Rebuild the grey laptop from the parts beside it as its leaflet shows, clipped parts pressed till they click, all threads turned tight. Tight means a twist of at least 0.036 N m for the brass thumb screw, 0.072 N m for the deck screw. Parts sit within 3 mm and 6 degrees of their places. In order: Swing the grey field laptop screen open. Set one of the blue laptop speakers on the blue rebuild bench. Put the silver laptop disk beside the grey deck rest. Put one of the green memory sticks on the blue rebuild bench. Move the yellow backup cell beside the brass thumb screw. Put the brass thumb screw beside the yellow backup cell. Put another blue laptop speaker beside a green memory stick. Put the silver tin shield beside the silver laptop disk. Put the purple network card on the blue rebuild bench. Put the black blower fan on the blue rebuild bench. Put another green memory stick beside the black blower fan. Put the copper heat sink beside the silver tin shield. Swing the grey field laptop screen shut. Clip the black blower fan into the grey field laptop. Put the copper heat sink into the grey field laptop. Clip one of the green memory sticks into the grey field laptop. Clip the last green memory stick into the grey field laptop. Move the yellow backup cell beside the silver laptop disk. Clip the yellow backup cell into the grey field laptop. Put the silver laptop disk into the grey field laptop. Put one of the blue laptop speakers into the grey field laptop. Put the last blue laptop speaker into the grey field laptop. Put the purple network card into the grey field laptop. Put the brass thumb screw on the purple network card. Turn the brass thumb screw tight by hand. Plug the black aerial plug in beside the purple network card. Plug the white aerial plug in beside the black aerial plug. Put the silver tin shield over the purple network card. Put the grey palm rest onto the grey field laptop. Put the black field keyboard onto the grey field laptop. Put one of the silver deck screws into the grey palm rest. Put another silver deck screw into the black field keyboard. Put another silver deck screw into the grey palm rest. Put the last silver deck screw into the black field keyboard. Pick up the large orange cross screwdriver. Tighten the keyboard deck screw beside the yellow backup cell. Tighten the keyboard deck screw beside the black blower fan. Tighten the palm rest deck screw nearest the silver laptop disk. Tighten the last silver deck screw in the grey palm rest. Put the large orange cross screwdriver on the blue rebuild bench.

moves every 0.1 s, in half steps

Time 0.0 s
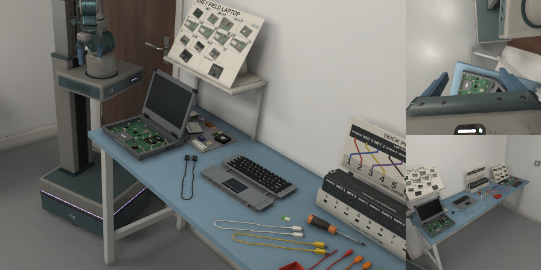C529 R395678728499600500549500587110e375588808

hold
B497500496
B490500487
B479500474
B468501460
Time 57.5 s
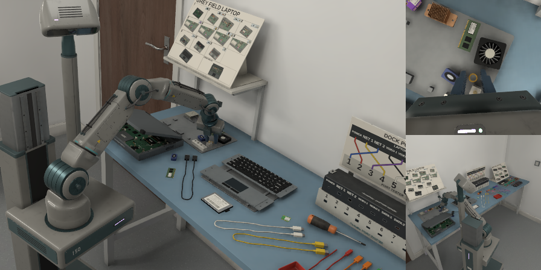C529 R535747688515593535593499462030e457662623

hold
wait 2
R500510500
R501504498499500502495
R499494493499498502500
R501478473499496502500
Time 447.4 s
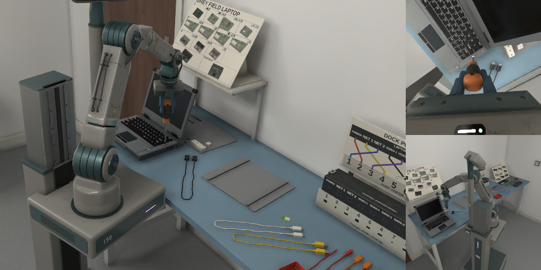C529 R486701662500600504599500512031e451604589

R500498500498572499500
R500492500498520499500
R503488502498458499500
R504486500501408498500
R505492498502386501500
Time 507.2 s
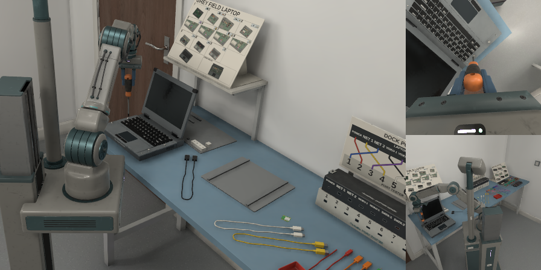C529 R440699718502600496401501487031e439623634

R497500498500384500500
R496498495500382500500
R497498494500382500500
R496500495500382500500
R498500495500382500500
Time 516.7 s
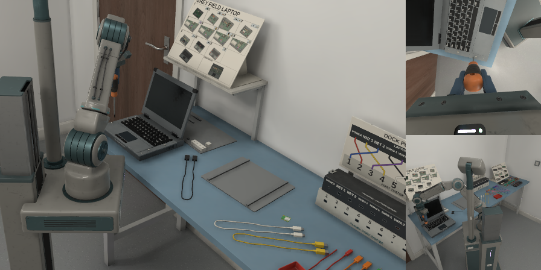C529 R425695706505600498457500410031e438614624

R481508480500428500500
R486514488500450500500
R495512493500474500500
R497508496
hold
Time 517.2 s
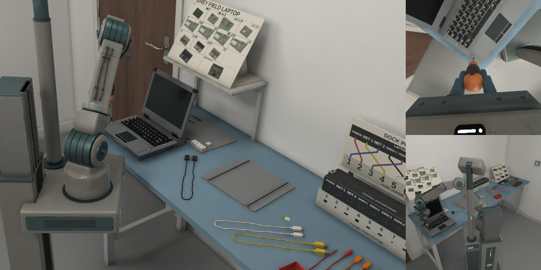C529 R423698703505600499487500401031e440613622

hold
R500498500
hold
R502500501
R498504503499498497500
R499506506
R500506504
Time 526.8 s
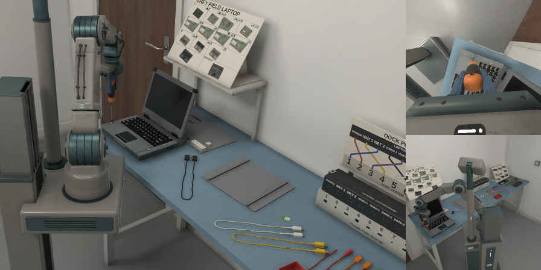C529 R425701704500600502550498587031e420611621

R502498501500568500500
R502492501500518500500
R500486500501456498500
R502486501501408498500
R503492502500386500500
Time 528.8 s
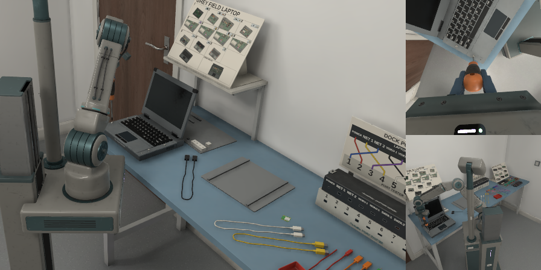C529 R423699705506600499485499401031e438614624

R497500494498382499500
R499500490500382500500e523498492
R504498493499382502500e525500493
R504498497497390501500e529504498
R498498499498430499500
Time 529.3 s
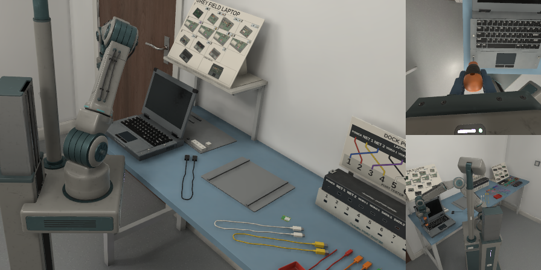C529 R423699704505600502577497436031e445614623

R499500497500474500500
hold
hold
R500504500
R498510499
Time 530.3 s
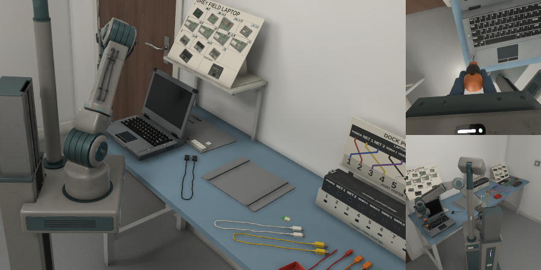C529 R423701704506600500548497412031e444615624

R498504503503614499500
R500504504504616500500
R502504508502616501500
R501504507503616499500
R504504505504616500500
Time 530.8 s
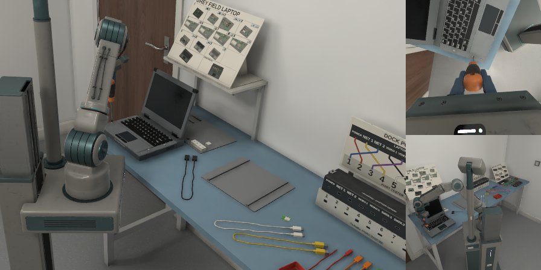C529 R423701705506600496447500415031e437615626

R503504504505614498500
R505504503504614500500
R506504506503616499500
R504504505504616497500
R505504503504616497500
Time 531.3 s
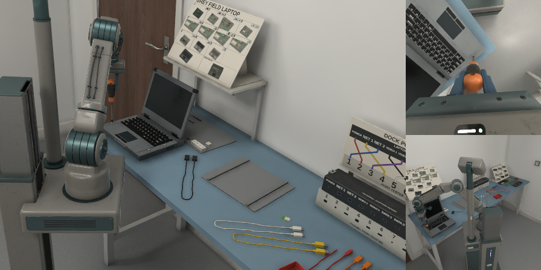C529 R424701706502600495400502503031e432615626

R505504498505616498500
R505504498505616498500
R505504498504614497500
R502506501502614497500e468494491
R502506497504616497500
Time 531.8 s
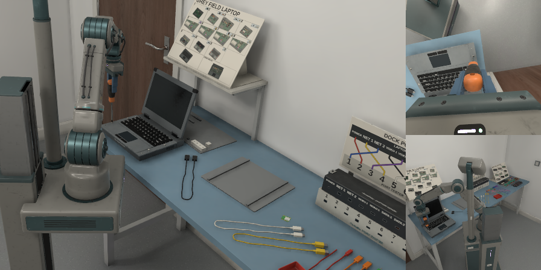C529 R425701705499600497453502588031e426613624

R502506497504616497500
R500506496504616497500
R501506498501616498500
R500504500501608498500
R500498500501568498500
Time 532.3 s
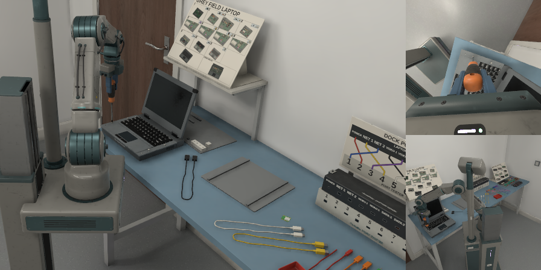C529 R425701704499600501548499588031e419611621

R502492497503518499500
R502486497503458499500
R503486502500410500500
R503492506497386501500
R503498506497382501500
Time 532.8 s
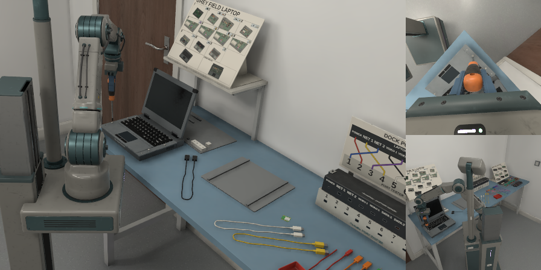C529 R425699705499600500488500599031e423611621

R498498503498382499500
R495498504498384499500e515508511
R497498505497384501500
R498500503497382501500
R499500502499382502500
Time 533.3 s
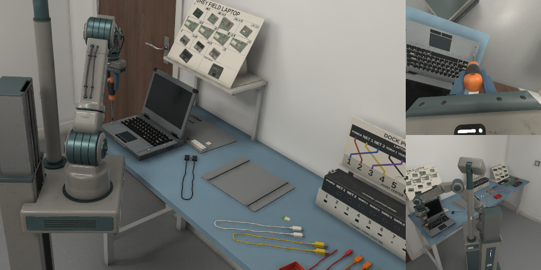C529 R424699706501600496407502536031e428613624

R493500501498382499500
R494500499498382499500
R496500500497382501500
R497500498497382501500
R497500496499382502500
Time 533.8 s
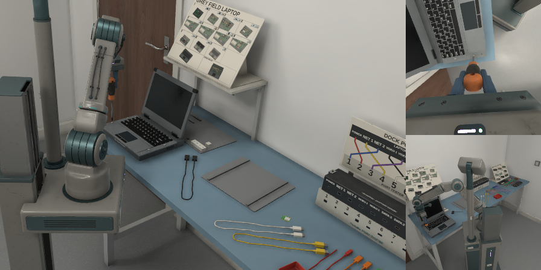C529 R423699706505600497425501434031e434614625

R498498495499382502500
R496498495498382499500e516498493
R496500495498382499500
R497500496497382501500
R503498495497382501500
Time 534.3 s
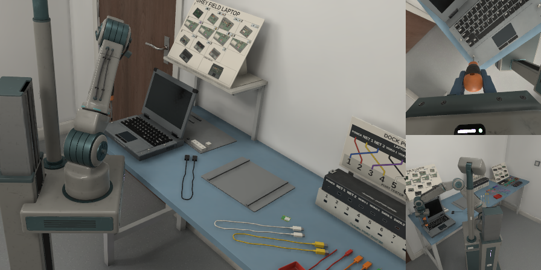C529 R423699705506600500524498403031e440614624

R504498493499382502500
R501498494499382502500
R502498497497392501500
R501500498498432499500
R501500498500474500500
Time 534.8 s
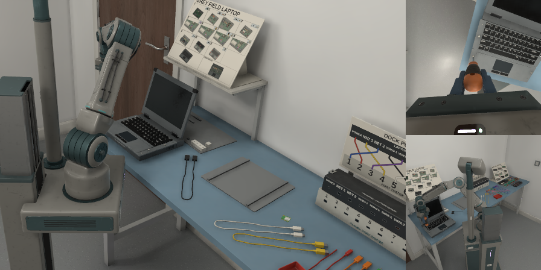C529 R423699704505600502589497454031e448615623

hold
hold
R500506500
R500512500
R500514500
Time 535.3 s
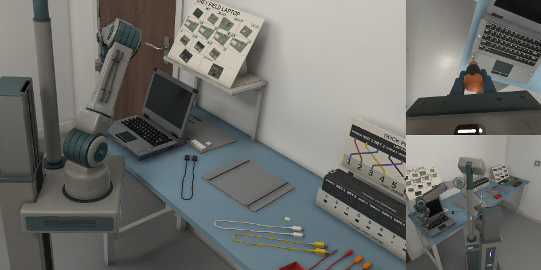C529 R423701704505600502589497455031e448615623

R500512500500508500500
R497508501501546498500
R496506500503590499500
R498506503502612501500
R499506506502618501500
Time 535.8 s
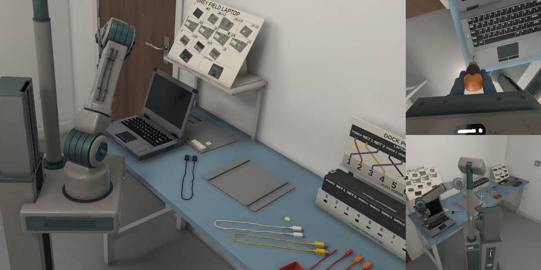C529 R423701704506600501544498410031e443615624

R499506506502618501500
R499506506503618499500
R501506503504618500500
R503506504504618500500
R503506504504618500500
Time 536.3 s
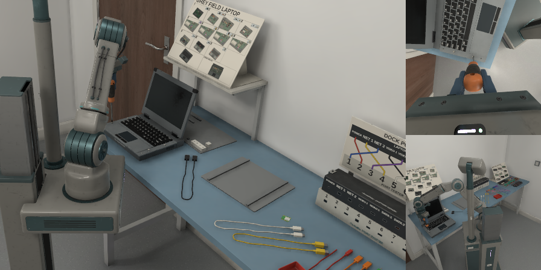C529 R423701705505600497441500419031e436614625

R503506506503618499500e470500504
R503506506503618499500
R502506505504618497500
R504506500505618498500
R506506501505618498500
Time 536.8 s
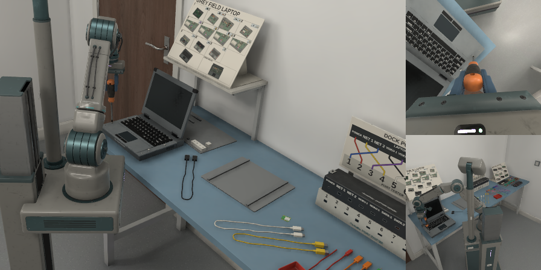C529 R424701705502600495401502513031e430614625

R504506500505618498500
R504506500504618497500
R504506500504618497500
R507506499503618499500
R502506497504618497500
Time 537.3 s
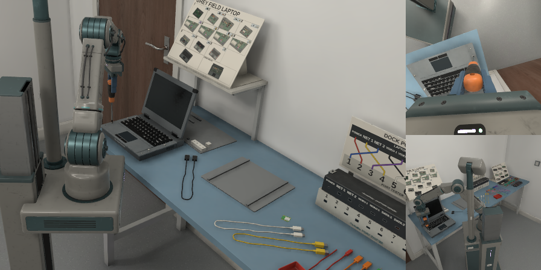C529 R425701705498600498464502593031e425613624

R502506497504618497500
R500506496504618497500e464494491
R502506497503610499500
R500500500501570498500
R500492500501520498500
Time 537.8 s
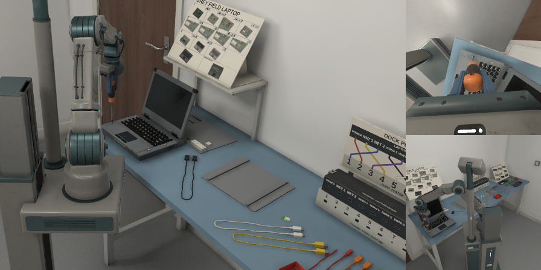C529 R425701704499600501545500589031e418611621

R500488500501458498500
R499486502501410498500
R500492504498386499500
R503498506497382501500
R500498504497382501500
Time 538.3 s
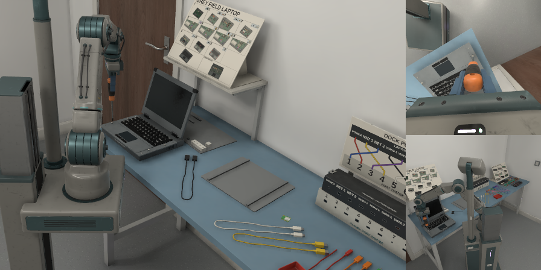C529 R425699705500600499461501592031e423612622

R498498503497384501500
R498500503497384501500
R496500503497382501500
R497498501499382502500
R496498500499382502500
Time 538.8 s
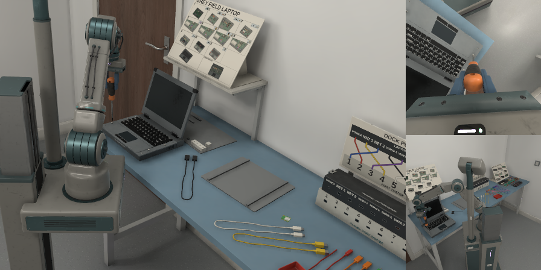C529 R424699706502600496400502508031e429613624

R494500499498382499500e512502502
R494500499498382499500
R493500496498382499500
R499500497497382501500
R497500496497382501500
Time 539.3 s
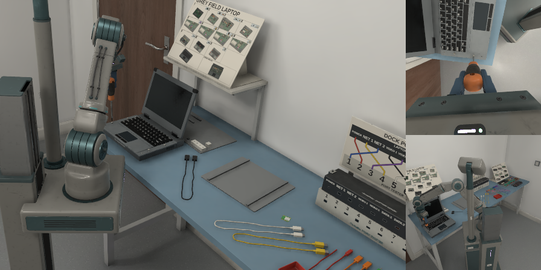C529 R423699706506600497447501415031e434614624

R497500496497382501500
R501498494499382502500
R501498494499384502500
R498498495498384499500
R498500495498382499500e524502495
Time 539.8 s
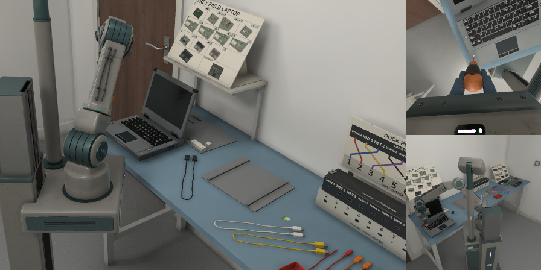C529 R422699704506600501550498414031e442614623

R502498497497382501500
R504498497497390501500
R506500497499430502500
R501500498500474500500
R498498499500496500500
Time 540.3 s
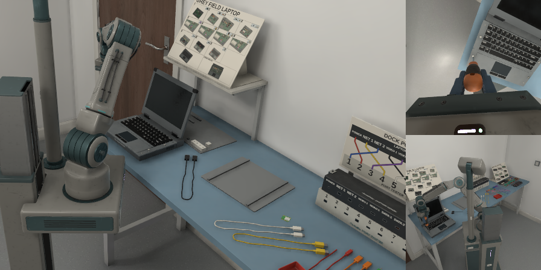C529 R423699704505600503592497461031e448615622

hold
hold
R501506498
R500512500
R500514500
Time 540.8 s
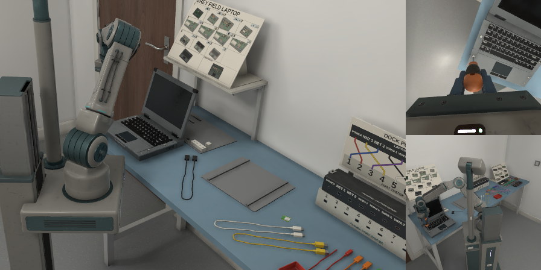C529 R423701704504600502592497461031e448615623

R499510502500508500500
R500506500502546501500
R499506502502588501500
R495506502503610499500
R494506503503614499500
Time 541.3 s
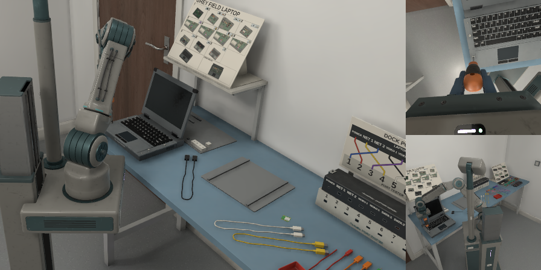C529 R423701704506600501550498414031e443615623

R495506504503614499500
R498506508502614501500
R502506505503616502500
R499506506504616500500
R502506505504616500500
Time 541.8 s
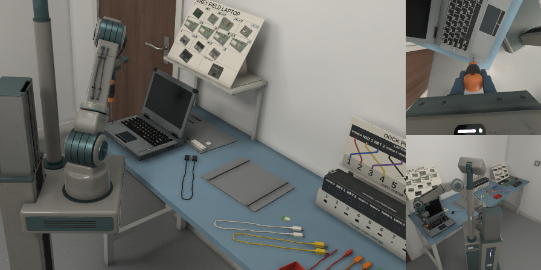C529 R423701705506600497450500413031e436615625

R502506505504614500500
R503506502506614501500
R504506505504616500500e473496499
R504506505504616500500
R500506504504614497500
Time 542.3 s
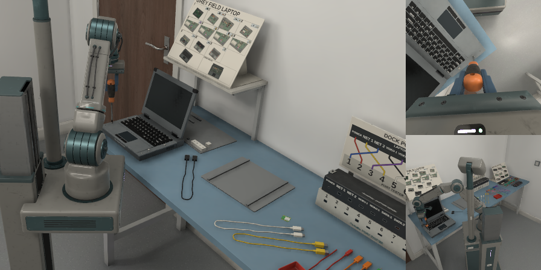C529 R424701706502600495400502500031e430614626

R503506499505614498500
R503506499505616498500
R504506500504616500500
R503506502503614499500
R500506500504614497500
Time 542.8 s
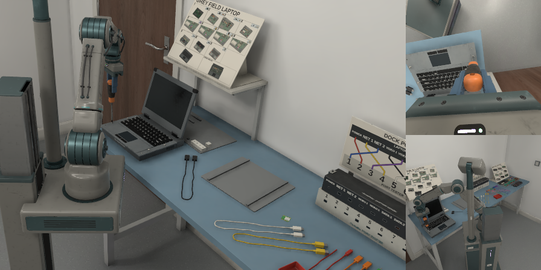C529 R425701705499600497450503587031e425613624

R500506496505616498500
R500506496505616498500
R500506500503608499500
R498500499503568499500
R500492500503518499500
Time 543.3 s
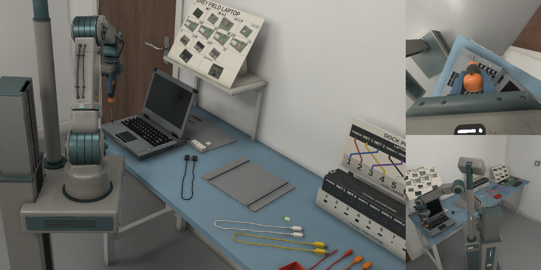C529 R424701704500600501530500596031e419611622

R502488501502456501500
R501486503500410500500e514502503
R500492504498388499500e516506509
R499496506497382501500
R500500504497382501500
